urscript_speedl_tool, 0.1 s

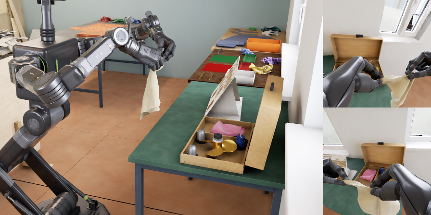R -19 366 1435, 19 71 68, 96 0 -27, 0, tips 17 38 126, 25 50 126, 6 50 126, -10 41 62, -21 40 56. L 12 367 1550, -20 68 -70, -96 0 27, 0, tips 14 -43 125, 25 -51 126, 8 -50 126, -10 -43 56, -22 -42 51. Base. Camera 1556, 1 36 93, 100 -2 0

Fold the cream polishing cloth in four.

speedl(in_tool([-0.017, -0.009, -0.007, 0.00, 0.00, 0.00]), a=5) # right
rq_move(255) # right
set_thumb([0.000, 0.000, 0.000]) # right
set_index([0.000, 0.000, 0.000]) # right
set_middle([0.000, 0.000, 0.000]) # right
set_ring([0.000, 0.000, 0.000]) # right
set_little([0.000, 0.000, 0.000]) # right
speedl(in_tool([0.000, 0.000, 0.000, 0.00, 0.00, 0.00]), a=5) # left
rq_move(255) # left
set_thumb([0.000, 0.000, 0.000]) # left
set_index([0.000, 0.000, 0.000]) # left
set_middle([0.000, 0.000, 0.000]) # left
set_ring([0.000, 0.000, 0.000]) # left
set_little([0.000, 0.000, 0.000]) # left
set_base([0.000, 0.000, 0.00])
